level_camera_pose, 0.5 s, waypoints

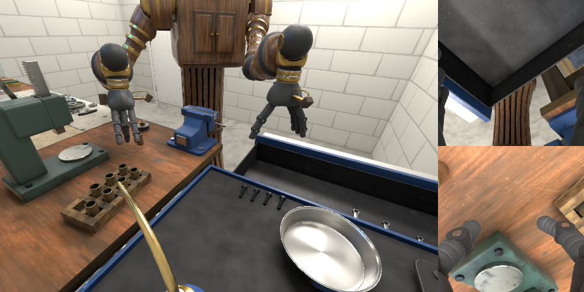R -299 313 584, 1 99 -17, 46 -15 -87, 57, tips 0 -40 145, 23 102 129, 0 34 147, -23 102 129. L 178 257 522, 0 100 0, -96 0 -27, 126, tips 0 76 145, 23 -74 147, 0 -74 147, -23 -74 147. Camera 1299, 2 51 86, 100 -3 0
R425578396501599483546485413057t500500500i500500500m500500500r500500500 L545564380500600500404500473126t500500500i500500500m500500500r500500500

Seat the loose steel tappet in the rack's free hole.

R424573416514599498493499400049t500506499i500499500m500499500r500501500
